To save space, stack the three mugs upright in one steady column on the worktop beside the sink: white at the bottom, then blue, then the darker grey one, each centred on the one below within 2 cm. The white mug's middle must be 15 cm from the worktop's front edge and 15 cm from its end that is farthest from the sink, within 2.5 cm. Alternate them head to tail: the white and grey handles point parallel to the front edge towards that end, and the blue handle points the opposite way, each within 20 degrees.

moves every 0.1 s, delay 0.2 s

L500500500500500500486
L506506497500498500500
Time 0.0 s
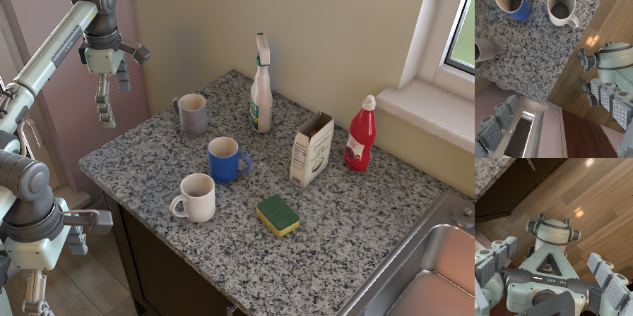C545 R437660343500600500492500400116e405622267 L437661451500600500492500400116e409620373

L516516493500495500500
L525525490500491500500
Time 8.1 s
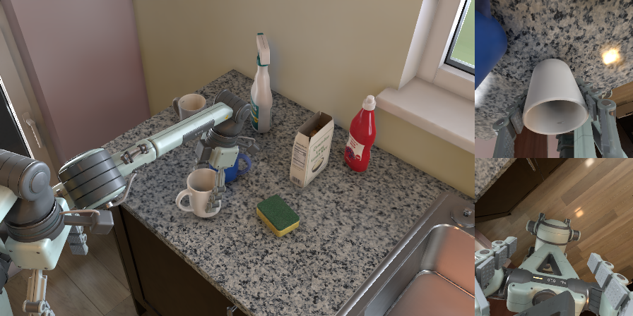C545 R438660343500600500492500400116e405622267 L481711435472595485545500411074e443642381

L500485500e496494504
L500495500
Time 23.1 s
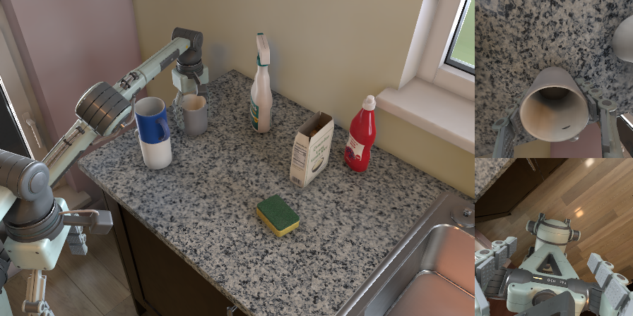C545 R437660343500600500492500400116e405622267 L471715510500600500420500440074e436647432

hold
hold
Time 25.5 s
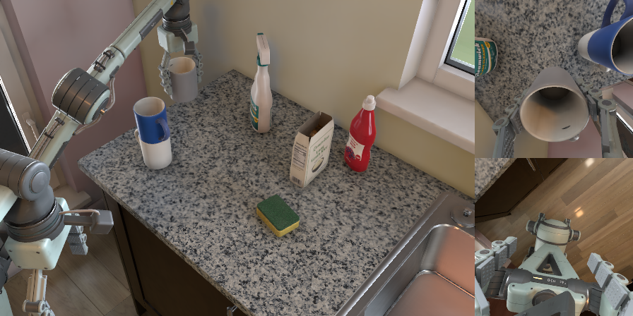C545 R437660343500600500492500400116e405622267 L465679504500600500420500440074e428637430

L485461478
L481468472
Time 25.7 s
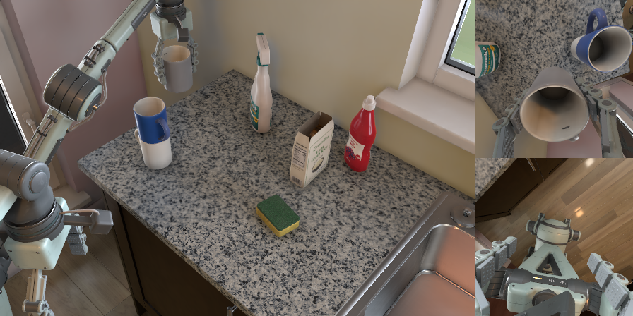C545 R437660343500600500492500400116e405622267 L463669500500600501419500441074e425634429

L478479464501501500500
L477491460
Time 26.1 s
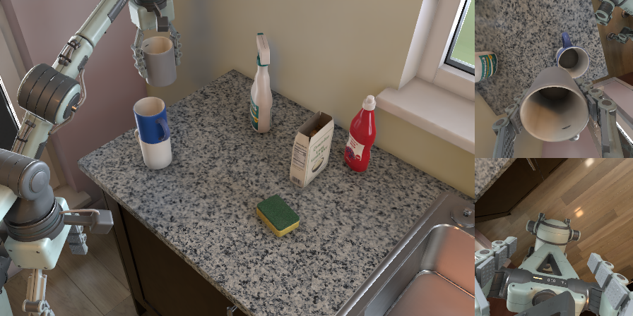C545 R437660343500600500492500400116e405622267 L454658486500600501419501442074e420626416

L491504486e495496483
Le499499496
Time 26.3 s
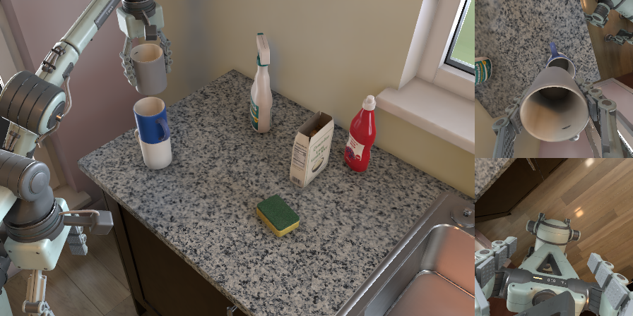C545 R437660343500600500492500400116e405622267 L450658479500600502419501442074e417622405

hold
hold
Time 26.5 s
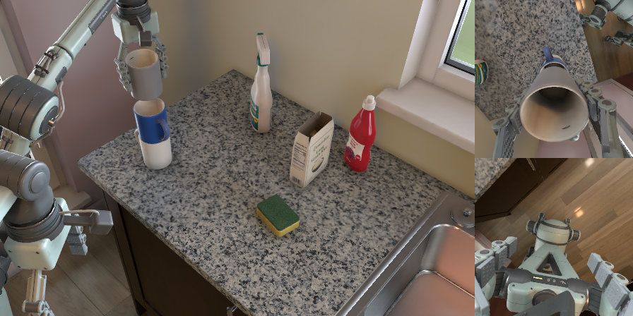C545 R437660343500600500492500400116e405622267 L448659477500600501419501442074e416621400

L500499499
hold
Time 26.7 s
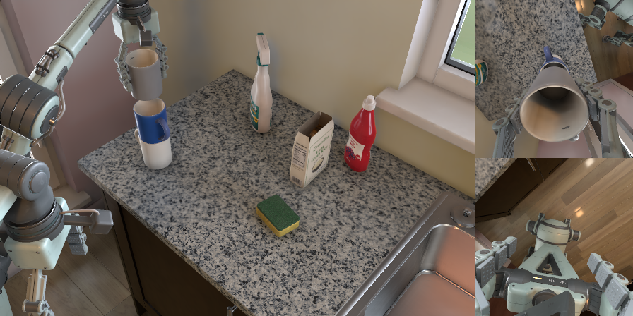C545 R437660343500600500492500400116e405622267 L448659477500600501419500442074e416621401

L500505500
L501517500500500501500
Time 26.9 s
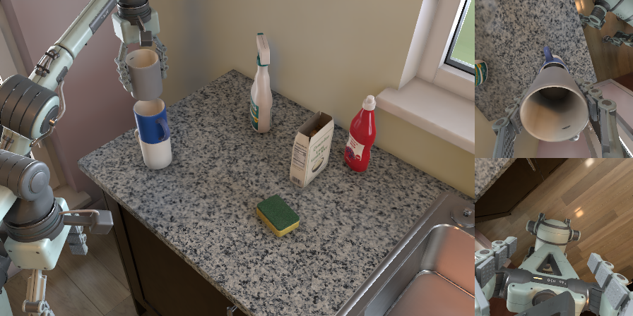C545 R437660343500600500492500400116e405622267 L448659477500600501419500442074e416621401

L501523499
L500521499
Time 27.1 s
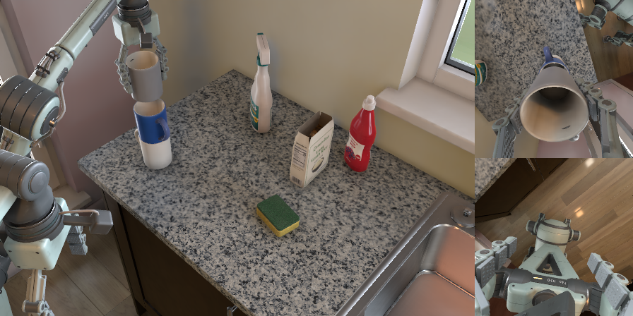C545 R437660343500600500492500400116e405622267 L448661477500600501419500442074e416621400

L500515499e501500495
L500508499e499500498
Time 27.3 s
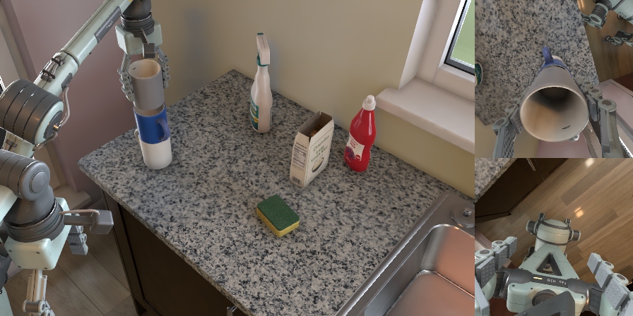C545 R438660343500600500492500400116e405622267 L449667477499600501419499442074e418622399

L500504500500500500527e500500499
Le500500499
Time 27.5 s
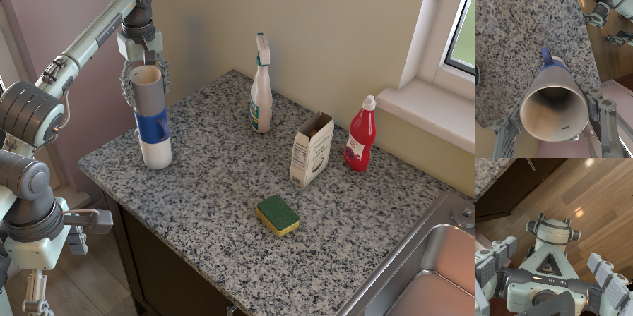C545 R437660343500600500492500400116e405622267 L449670477499600501419500442074e418622398

L500501500
hold
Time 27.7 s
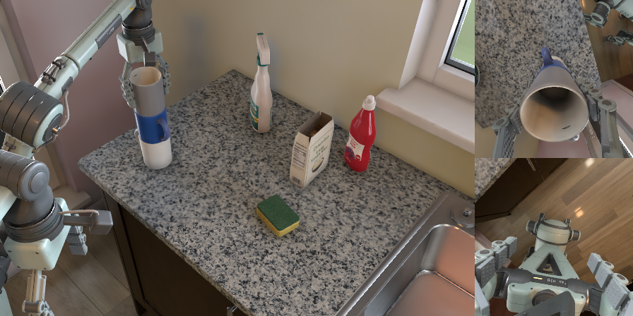C545 R437660342500600500492500400116e405622267 L449671476499600501419500442074e418622397

hold
hold
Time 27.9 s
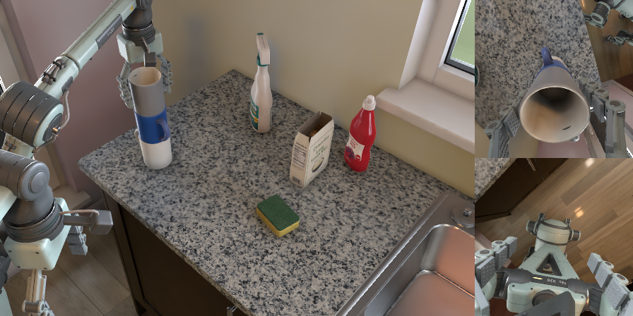C545 R437660343500600500492500400116e405622267 L449671476499600501419500442092e418622397

hold
hold
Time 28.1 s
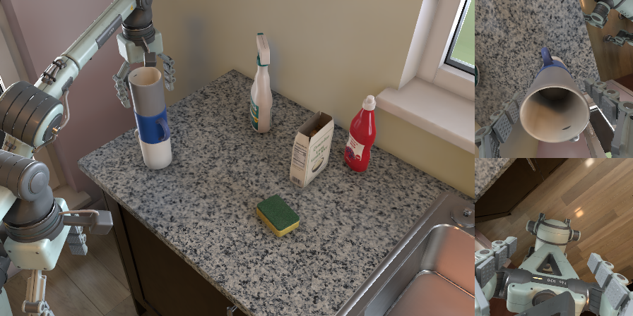C545 R437660343500600500492500400116e405622267 L449671476499600501419500442101e418622397

hold
hold
L500501500
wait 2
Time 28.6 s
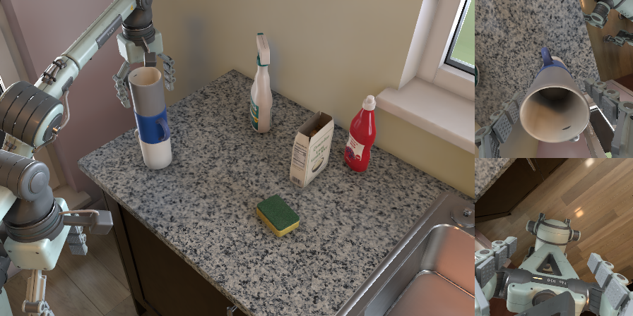C545 R437660343500600500492500400116e405622267 L449671476499600501419500442101e418622397

hold
L500486500500500500514
L500471500
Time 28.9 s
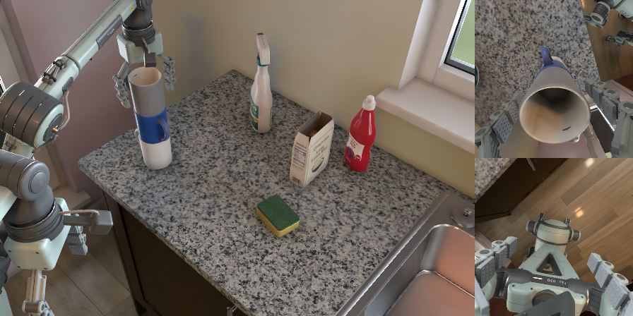C545 R437660343500600500492500400116e405622267 L449671476499600501419500442101e418622397

L499461498e493497509
L496459495e490496509
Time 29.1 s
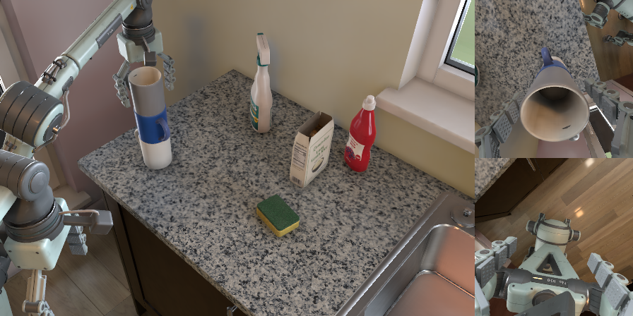C545 R437660343500600500492500400116e405622267 L449669477499600501419500442101e418622398

L487467485e487494494
L477479474e484492476
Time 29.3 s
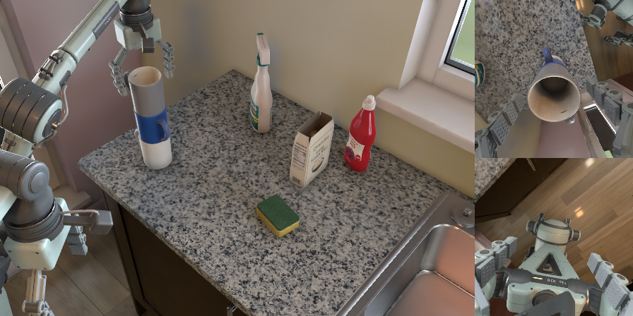C545 R437660343500600500492500400116e405621267 L449660476499600501419500442109e417621400

L472487467e482492465
L470492465e481494462
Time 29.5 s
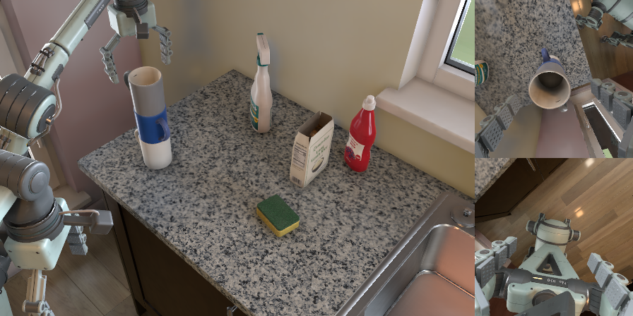C545 R437660343500600500492500400116e405622267 L446653473499600501419500442115e414620399

L470494465
L470495466500500501500e492503462
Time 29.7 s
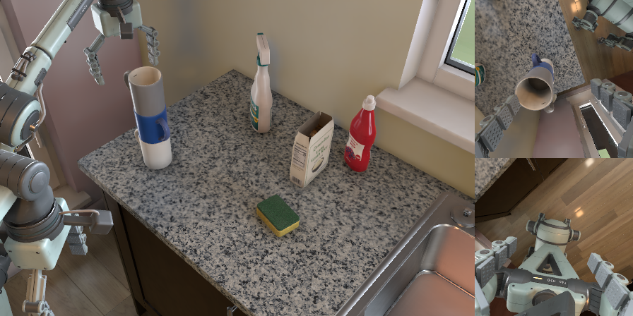C545 R437660343500600500492500400116e405622267 L440649466499600501419500442115e410618391

L474496470e497505468
L481497476e494503477
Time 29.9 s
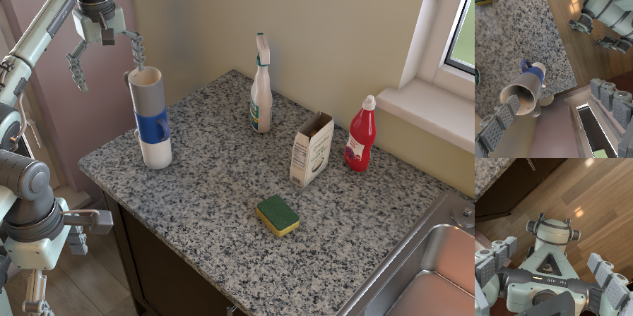C545 R437660343500600500492500400116e405622267 L433648458499600502419500442115e406617383

L489498487
hold
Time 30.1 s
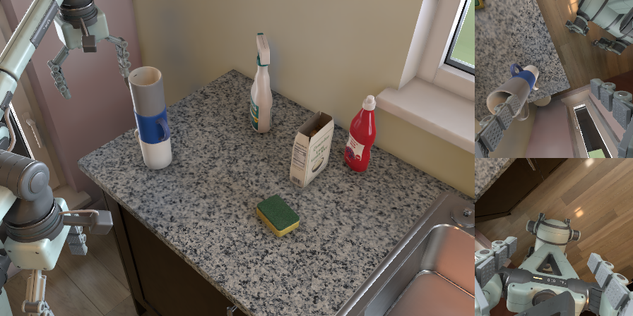C545 R437660342500600500492500400116e405622267 L427647451499600502419501442115e405618375

hold
hold
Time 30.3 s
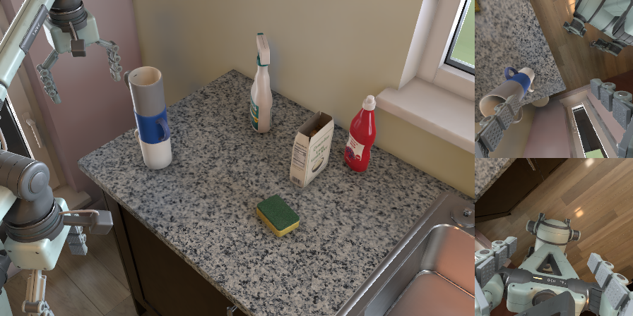C545 R437660342500600500492500400116e405622267 L424646448499600502419500442115e403619371

hold
hold
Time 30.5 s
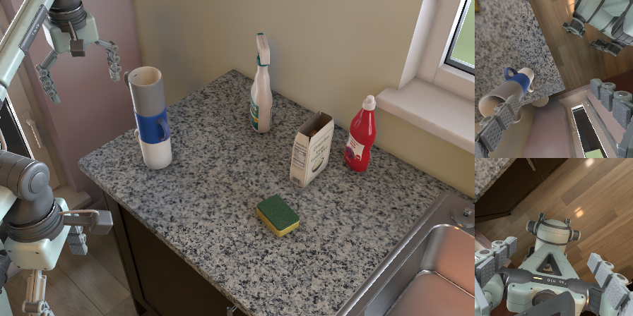C545 R437660343500600500492500400116e405622267 L424647448499600502419500442115e403619371

L500500500
hold
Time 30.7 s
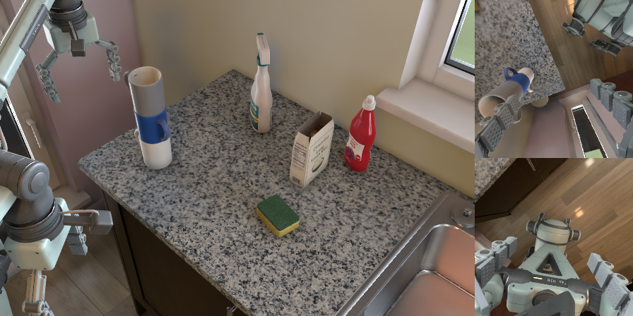C545 R437660343500600500492500400116e405622267 L424647448498600502419500442115e403619372

hold
hold
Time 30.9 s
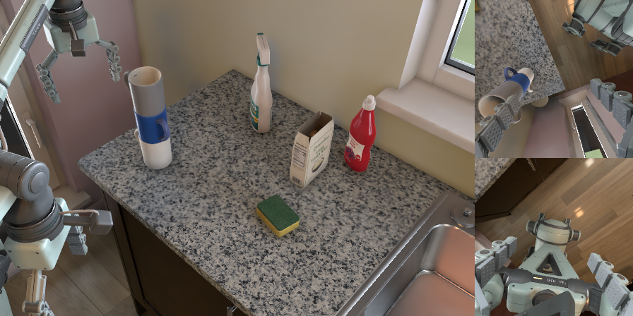C545 R437660343500600500492500400116e405622267 L424647448498600502419500442115e403619372

hold
hold
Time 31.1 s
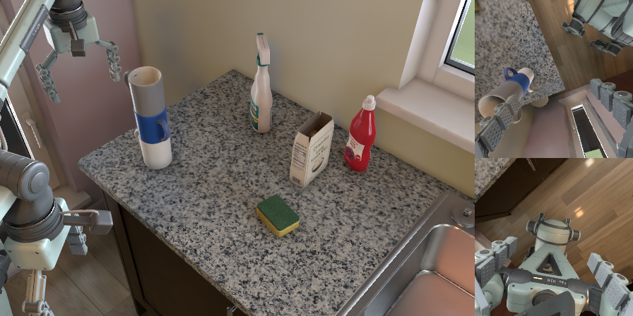C545 R437660343500600500492500400116e405622267 L424647448498600501419500442115e403619372

hold
hold
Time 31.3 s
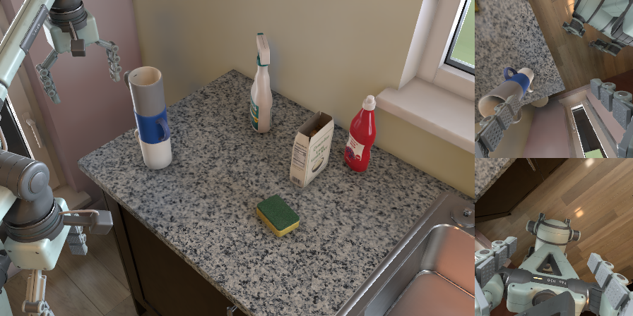C545 R437660343500600500492500400116e405622267 L424647448498600501419500442115e403619372

done
